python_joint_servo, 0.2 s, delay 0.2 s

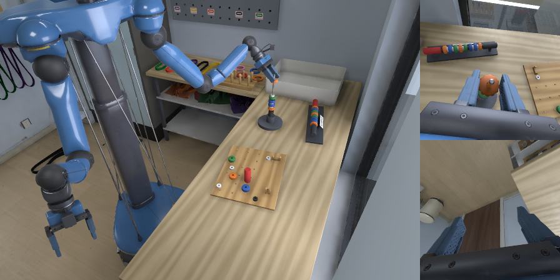R joints 23 20 110 0 -108 -23, 548 -417 241, 35 -15 -93, 3 99 -15, 94. L joints 77 30 95 40 -99 133, 347 734 300, 69 17 -71, 24 -97 0, 37. Torso joints 716. Base. Camera 1205 -366 1003, -62 47 -63, 64 77 -6
right.servo_j([0.407, 0.349, 1.923, 0.002, -1.885, -0.405])
right.gripper.move(0.094)
left.servo_j([1.340, 0.525, 1.663, 0.694, -1.719, 2.320])
left.gripper.move(0.037)
torso.move(0.716)
base.move(0.000, 0.000, 0.000)

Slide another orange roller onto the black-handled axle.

left.servo_j([1.339, 0.446, 1.558, 0.684, -1.575, 2.204])
left.gripper.move(0.027)
